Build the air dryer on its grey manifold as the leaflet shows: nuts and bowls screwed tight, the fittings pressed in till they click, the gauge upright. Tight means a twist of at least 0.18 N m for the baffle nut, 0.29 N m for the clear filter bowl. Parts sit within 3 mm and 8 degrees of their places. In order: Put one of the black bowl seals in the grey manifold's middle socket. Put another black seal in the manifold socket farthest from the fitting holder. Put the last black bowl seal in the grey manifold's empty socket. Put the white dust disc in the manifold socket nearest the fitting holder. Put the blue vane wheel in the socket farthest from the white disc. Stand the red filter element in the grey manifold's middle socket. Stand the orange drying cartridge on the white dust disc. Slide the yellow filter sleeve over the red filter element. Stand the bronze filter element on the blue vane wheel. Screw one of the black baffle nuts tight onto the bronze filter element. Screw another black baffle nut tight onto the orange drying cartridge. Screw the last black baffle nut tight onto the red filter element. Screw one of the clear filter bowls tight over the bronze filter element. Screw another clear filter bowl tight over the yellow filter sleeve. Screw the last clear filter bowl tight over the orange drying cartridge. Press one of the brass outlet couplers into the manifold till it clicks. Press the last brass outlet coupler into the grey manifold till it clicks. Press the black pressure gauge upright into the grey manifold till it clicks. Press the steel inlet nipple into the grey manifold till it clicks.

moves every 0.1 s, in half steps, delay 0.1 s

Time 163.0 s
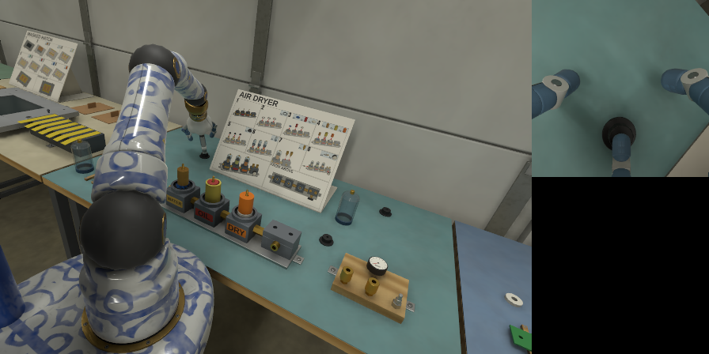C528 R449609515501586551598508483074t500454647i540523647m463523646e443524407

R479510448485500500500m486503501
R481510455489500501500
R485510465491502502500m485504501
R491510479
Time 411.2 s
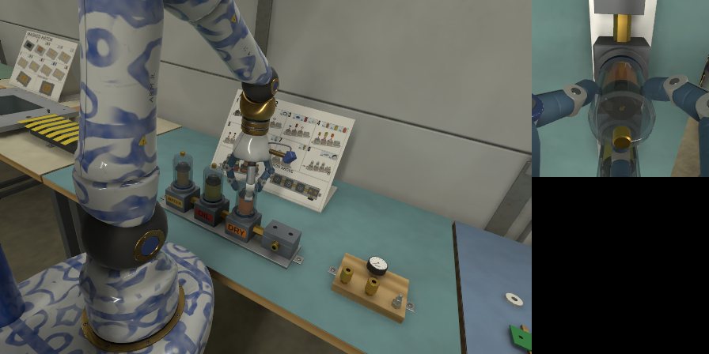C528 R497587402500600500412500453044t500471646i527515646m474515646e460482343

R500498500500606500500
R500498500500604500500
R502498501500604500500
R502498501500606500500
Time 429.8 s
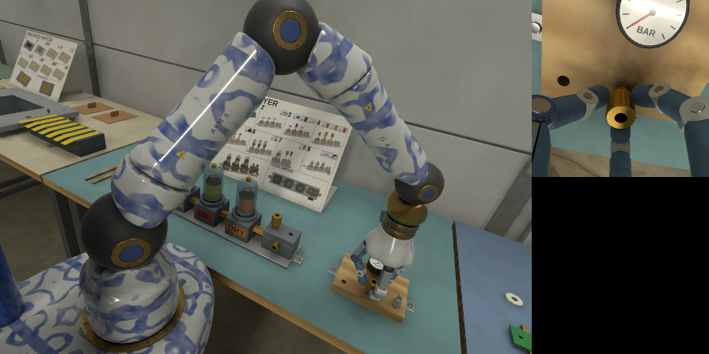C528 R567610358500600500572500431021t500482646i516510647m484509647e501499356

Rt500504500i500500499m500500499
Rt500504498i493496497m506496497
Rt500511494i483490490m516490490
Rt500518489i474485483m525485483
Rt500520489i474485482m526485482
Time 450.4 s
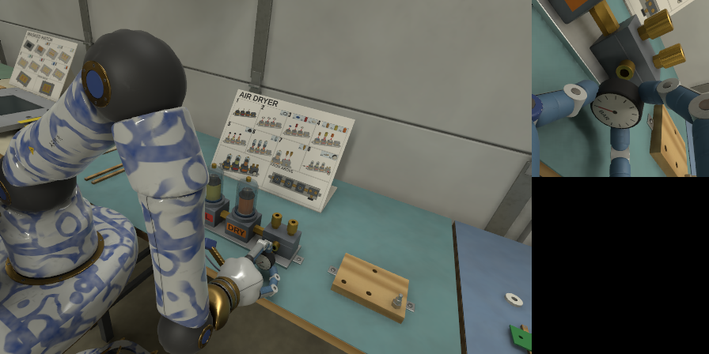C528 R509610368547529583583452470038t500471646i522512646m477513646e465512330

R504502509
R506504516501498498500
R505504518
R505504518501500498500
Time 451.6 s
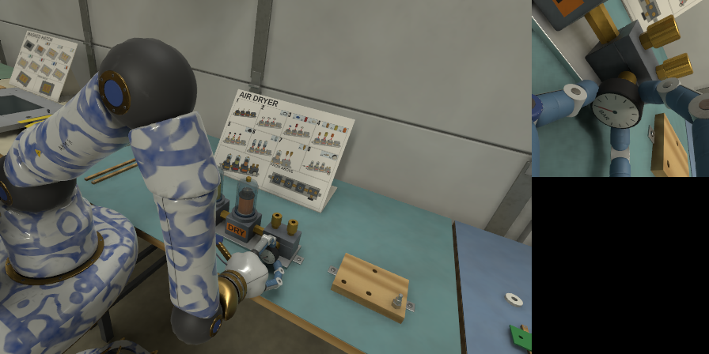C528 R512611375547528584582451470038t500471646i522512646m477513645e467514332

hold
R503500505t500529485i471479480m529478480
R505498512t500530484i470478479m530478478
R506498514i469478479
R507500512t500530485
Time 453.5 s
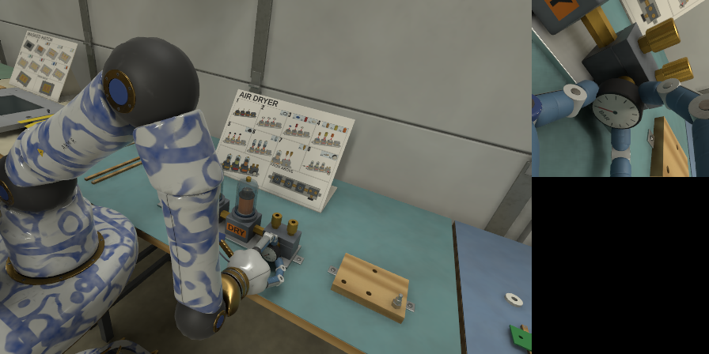C528 R512611376547528584582451471037t500471645i522513646m477514645e468514333

R497500495t500499500i499500500m501500500
Ri501500500m499500500
Rt500498500i501500500m499500500
Rt500499500i501500500m499500500
Rt500498500i501501500m498501500
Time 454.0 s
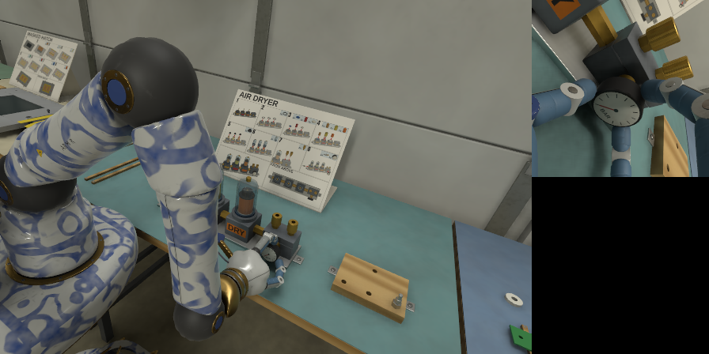C528 R512611375547528584582451470043t500469646i524514647m476515646e468514332

Rt500497500i502501499m497502500
Ri502501499
Rt500499500i504502500m497501500
Ri504503500m497501500
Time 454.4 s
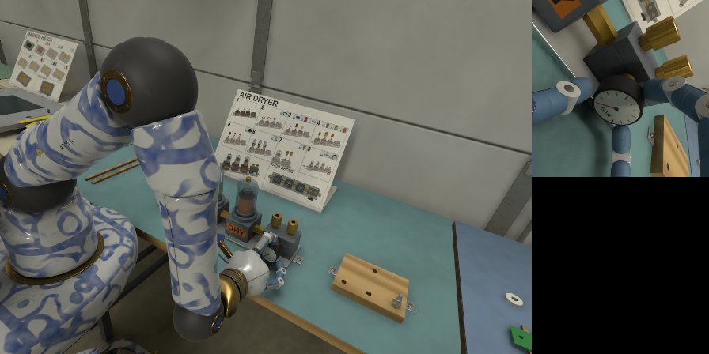C528 R512611375547528584582451470048t500466646i526515646m473517646e467514332

Rt500500501
Ri502501500
Rt500499500m499501500
Rt500499500
Ri501500500
R496498493
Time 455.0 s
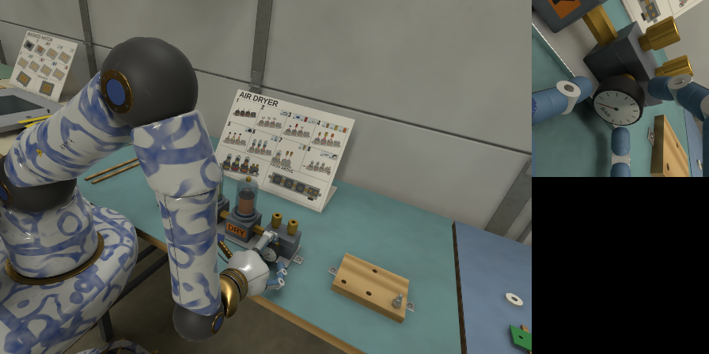C528 R512611375547528584582451470053t500465646i530517646m470518646e468514332

R489492480
R485484473
R484478475
R487472480
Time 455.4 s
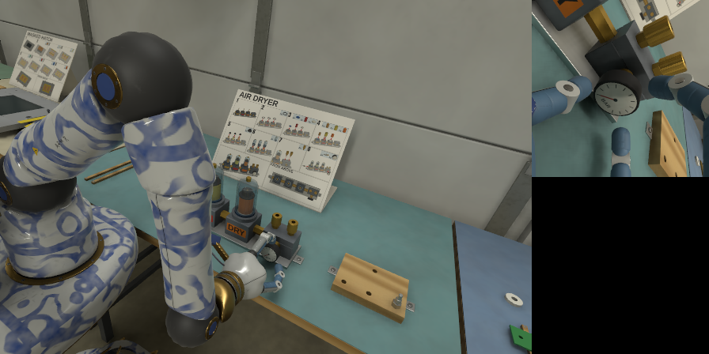C528 R510609372547528584582451470054t500465646i530517646m470518646e466512331

R490464483
R494468490502498501500
hold
R500498500
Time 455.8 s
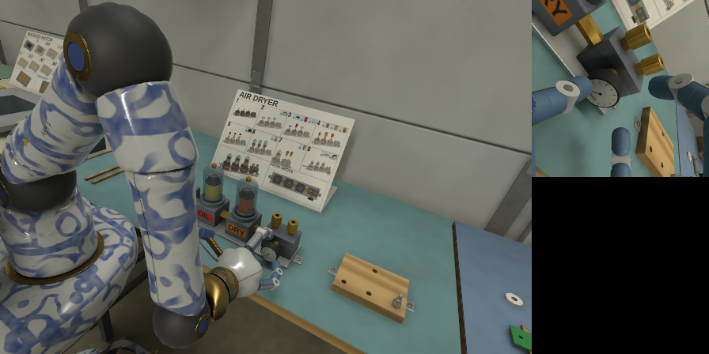C528 R508602368547528584582452470054t500465646i530517646m470518646e461507331

R500500500
hold
R504490499498500499500t500505500i496498500m504497500
R514474496492500500500t500511500i491495500m509494500
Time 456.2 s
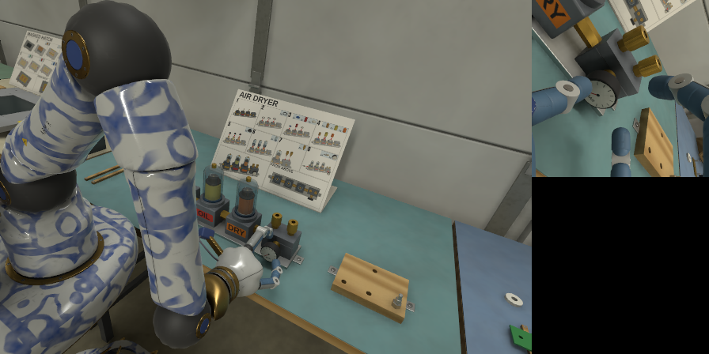C528 R508602368546528584582452471054t500465646i530517646m470518646e460507331

R524468494485498500500t500512500i490495500m509494500
R537472494479498500500t500510500i490495500m509494500
R548478491471498500500t500507498i491495497m509495497
R558480487466496501500t500501500i499499500m501500500
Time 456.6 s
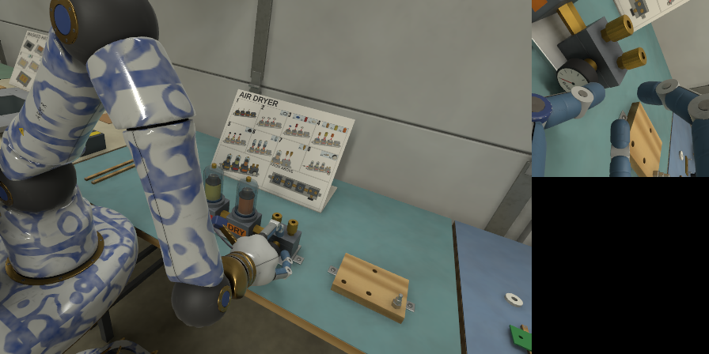C528 R515596366545539581583448478030t500478646i520512646m480511646e456501337

R566484485465496500500t500503499i497498499m503499499
R572488487465496500500t500512495i486492493m514492493
R572490487464494502500t500500501i500500501m499500501
R571490485466494503500t500503499i496498499m504498499
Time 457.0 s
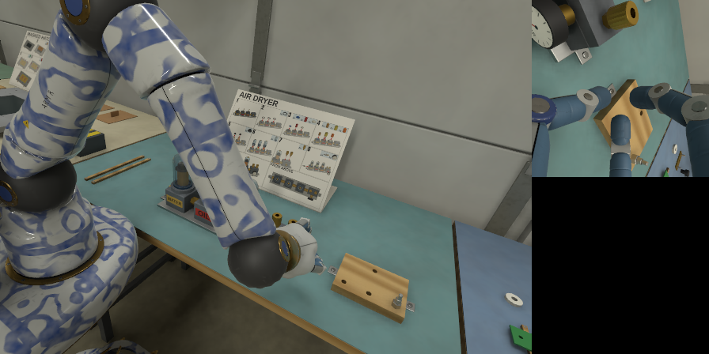C528 R530594363541559569584445497012t500486643i512507643m488507643e454497345

R573492485466494503500t500493503i507504504m493504504
R573494485464494502500
R572494487464494502500m496502502
R572496487465492505500
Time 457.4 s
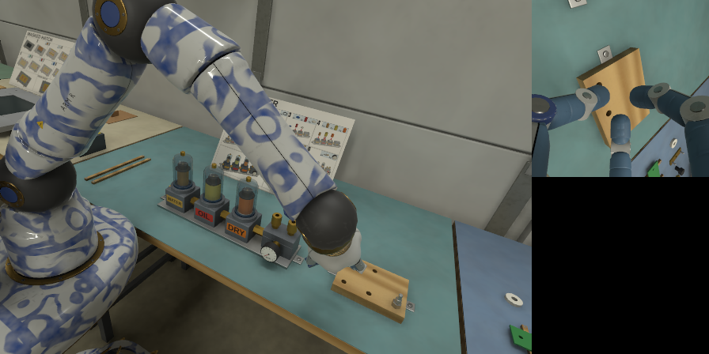C528 R546592359536576554584449516022t500480646i516509646m484510646e459500351

R573496485465490507500
R573498485465490505500
R572500487465490505500
R568504486467490507500
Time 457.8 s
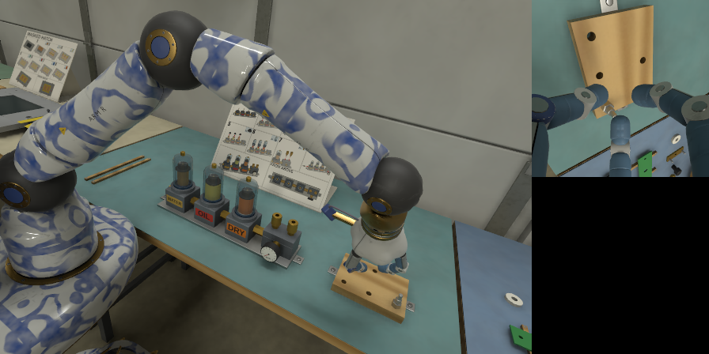C528 R562591355530589535584458535024t500480646i517510646m483510646e469508357

R562510486469490508500
R553514490473492507500
R541522493480494505500
R529532494489496501500
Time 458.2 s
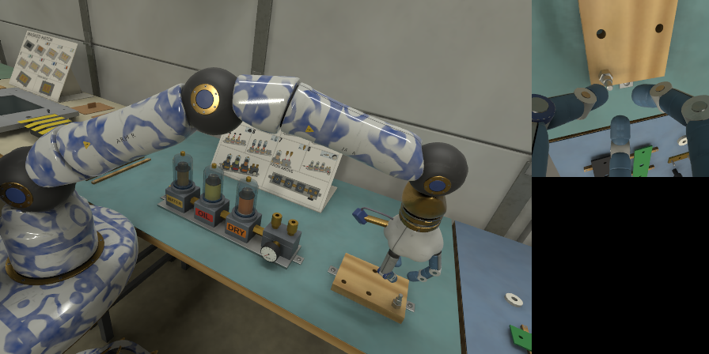C528 R575593352522596516583472549024t500480646i517510646m483510646e481524360

R516528494
R507512498498500499500
hold
hold
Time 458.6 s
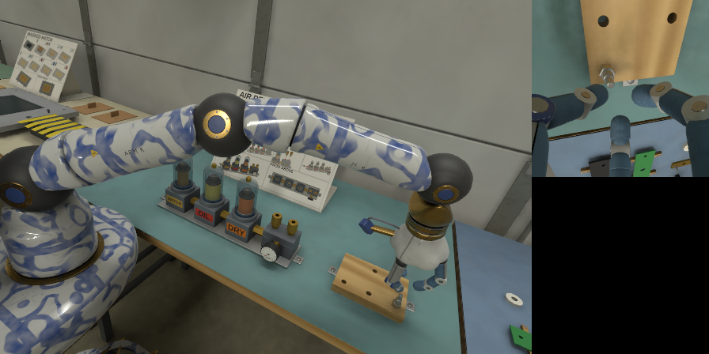C528 R578598352522597513583475550024t500480646i517510646m483510646e485532359

hold
R501516496
R502532494
R502540494
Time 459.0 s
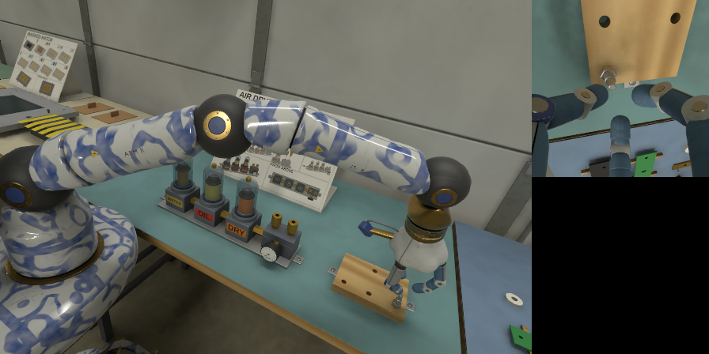C528 R578600351522597513583475550024t500480646i517510646m483510646e485533359

R501542498
R500538500
R499530502
R499514502
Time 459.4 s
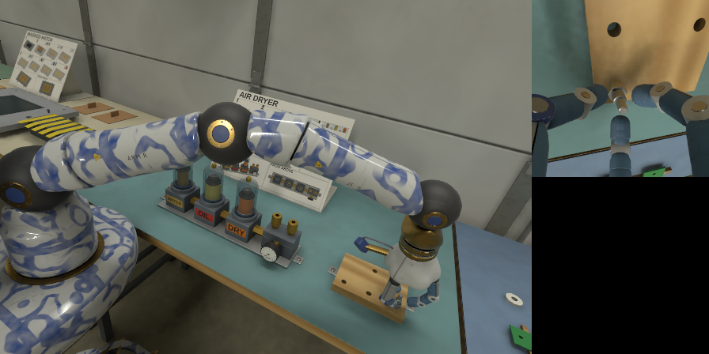C528 R578609350522597513583475550024t500480646i517510646m483510646e486535359

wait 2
Rt500502500i499499500m502499500
Rt500504500i497498500m503498500
hold
Rt500504500i497498500m504498500
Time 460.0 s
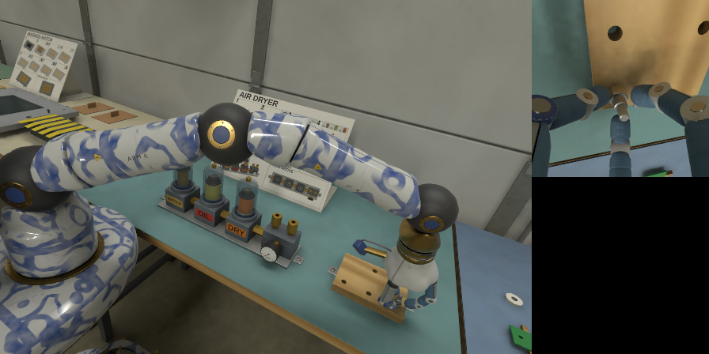C528 R578610351522597513582474550020t500482646i516509646m484509646e486536360

Rt500504500i497498500m504498500
Rt500504500i497498500
Rt500504500i496498500m504498500
R500500500t500504500m504498500
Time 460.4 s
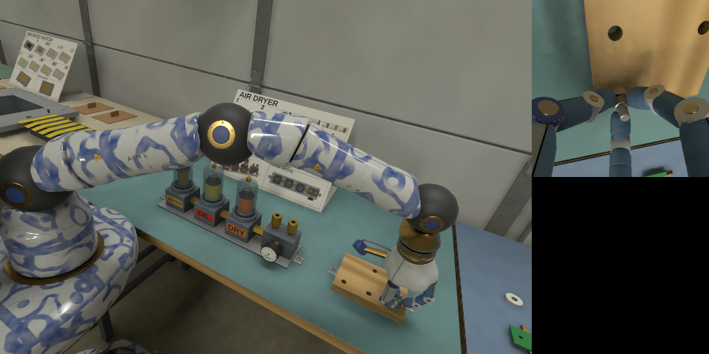C528 R578610351522597513583474550011t500487646i512507646m488507646e486536360

Rt500499500i500501500m502499500
Rt500505497i493496496m506496496
Rt500510494i486492491m513492491
Rt500513494i484491490m515491490
Rt500509496i488493493m512494493
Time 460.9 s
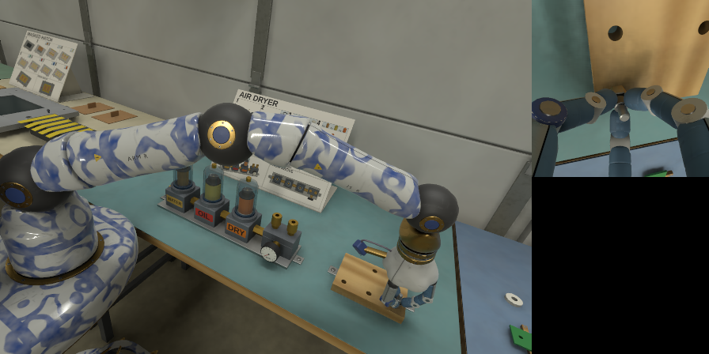C528 R578610351522597513583475550007t500488646i511506646m490505646e486536360

hold
Ri487493493m512494493
Rt500509495
Rt500510495i486493492m513494492
R500496500m514493492
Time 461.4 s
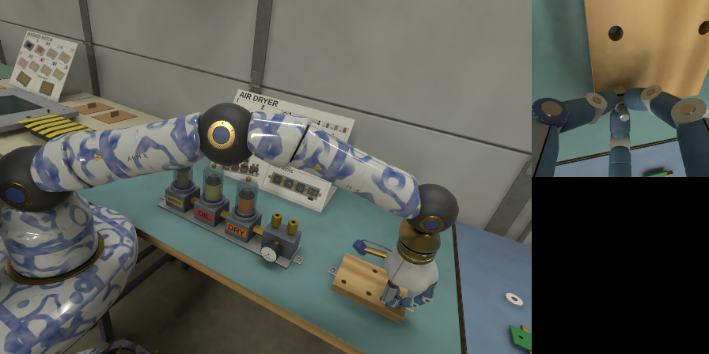C528 R578610351522597513583475550007t500489646i511506646m490505646e486536360

R500482500i485492491
R498466501
R488452505499498498500t500511494m515493491
R476446512497494495500t500512494i484491490m516492490
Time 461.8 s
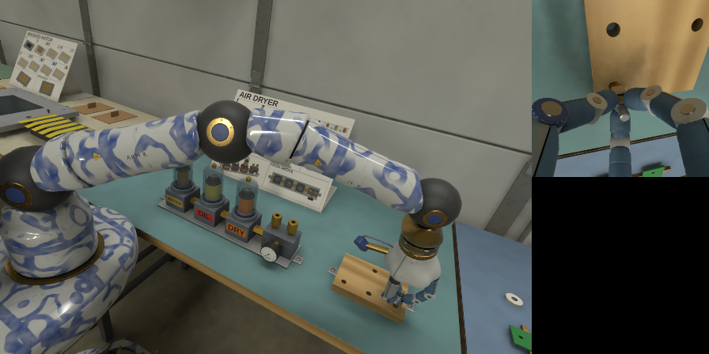C528 R578606351522597513582474550007t500489646i511506646m490505646e486534360

R456444525490486491500t500513493i482491489m517491489
R436448536485480487500
R427456540481476486500t500512493
R425462537479476486500
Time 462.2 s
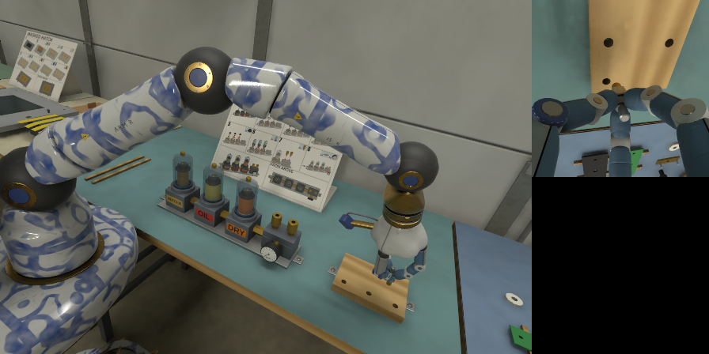C528 R569595356528595509575472560006t500490645i511506646m490505646e474515367

R423466539477476487500
R418468541477474487500
R411468544477474487500
R407470542476476489500
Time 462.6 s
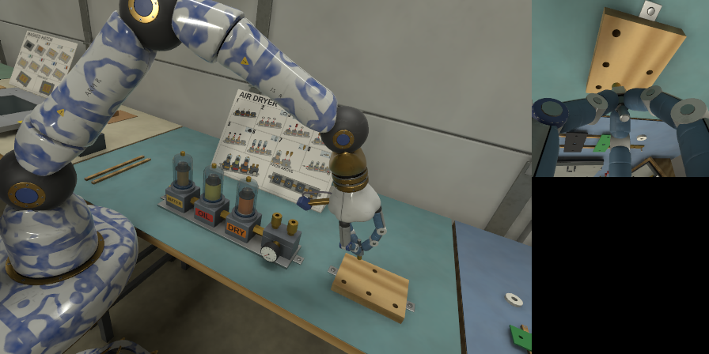C528 R552587364539592501558475577006t500490645i511506646m490505646e454497373

R408472545476478491500
R408472545476480491500
R407472542476480491500
R403474541473480492500
